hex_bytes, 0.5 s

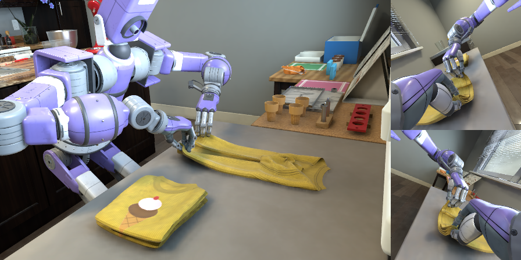R -63 392 877, 13 96 27, 76 -27 59, 0, tips 16 43 122, 21 58 125, 4 57 125, -13 53 122. L -4 392 984, -16 95 -26, 12 28 95, 2, tips 16 -40 122, 21 -57 124, 4 -58 125, -13 -55 122. Base. Camera 442, -2 36 93, 100 5 0

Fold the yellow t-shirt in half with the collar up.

73E9015F473C873A40FFF8008008008008008008008008008008008007376FA5F28B386C5B1FF2800800800800800800800800800800800800800800800
